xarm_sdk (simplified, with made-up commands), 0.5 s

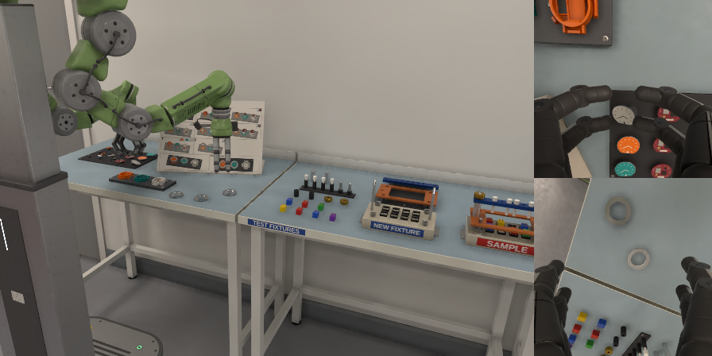R 372 -367 135, 0 0 -100, 89 46 0, 126, tips 18 -74 147, 18 74 147, -18 74 147, -18 -74 147. L 480 115 55, -12 -1 -99, -1 100 -1, 22, tips 19 19 131, 18 -19 130, -18 -19 130, -18 19 131. Base. Camera -878 -1041 612, 87 35 -36, 38 -92 1
right.set_servo_cartesian([372.2, -367.1, 135.1, 179.9, 0.1, 117.7])
right.set_gripper_position(850)
right.move_thumb(18.4, -73.8, 146.7)
right.move_index(18.4, 73.7, 146.7)
right.move_middle(-18.4, 73.7, 146.7)
right.move_ring(-18.4, -73.7, 146.7)
left.set_servo_cartesian([480.3, 114.9, 54.8, -179.3, -6.9, -179.3])
left.set_gripper_position(146)
left.move_thumb(18.7, 18.9, 130.7)
left.move_index(18.4, -18.8, 130.5)
left.move_middle(-18.4, -18.8, 130.4)
left.move_ring(-18.4, 18.9, 130.6)
base.move(0.0, 0.0, 0.0)

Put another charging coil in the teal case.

right.set_servo_cartesian([372.3, -367.2, 134.9, 179.9, 0.1, 117.7])
left.set_servo_cartesian([544.7, 223.2, 55.2, -179.6, -3.7, -179.3])
left.set_gripper_position(149)
left.move_thumb(18.7, 19.3, 131.1)
left.move_index(18.4, -18.7, 130.8)
left.move_middle(-18.4, -19.2, 130.8)
left.move_ring(-18.4, 19.2, 130.8)
base.move(-0.1, 0.1, 0.0)
